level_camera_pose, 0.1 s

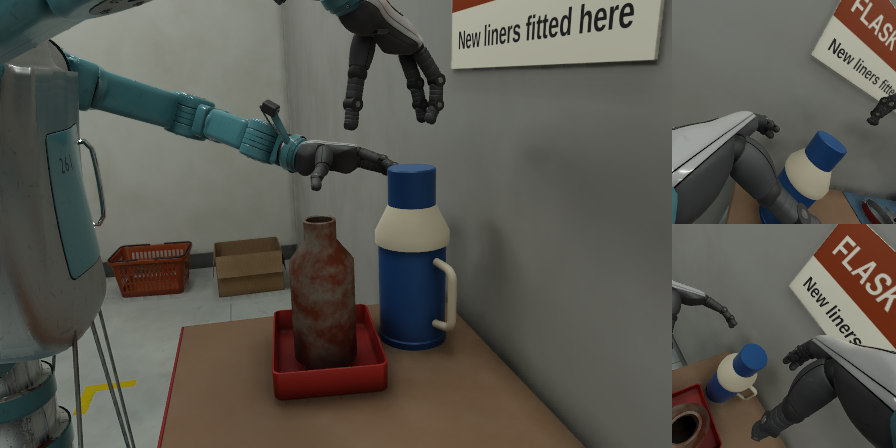R 62 49 650, 0 100 0, 86 0 51, 92, tips 16 -7 125, 21 101 125, 4 100 125. L 31 161 817, 34 34 -88, -93 0 -36, 96, tips 15 24 117, 21 -117 117, 4 -117 119. Base. Camera 379, -1 27 96, 100 4 0
R516512413500600500586500551092t500500500i500500500m500500500 L508540454534534412407500464096t500500500i500500500m500500500 B500500500

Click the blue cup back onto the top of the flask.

done
